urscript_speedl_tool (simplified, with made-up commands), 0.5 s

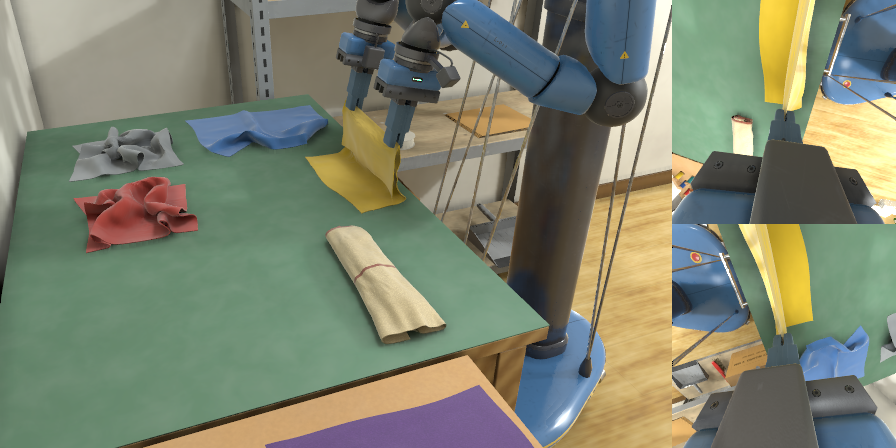R 29 400 1142, -23 97 -8, -92 -24 -31, 2. L 90 400 963, -22 97 -7, 92 23 30, 2. Base. Camera 1312, -1 50 86, 100 2 0

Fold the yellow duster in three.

right: speedl(in_tool([0.000, 0.003, 0.044, 0.11, 0.01, 0.00]), a=5)
right: rq_move(255)
left: speedl(in_tool([0.000, -0.001, 0.045, -0.10, -0.02, -0.01]), a=5)
left: rq_move(255)
set_base([0.000, 0.000, 0.000])
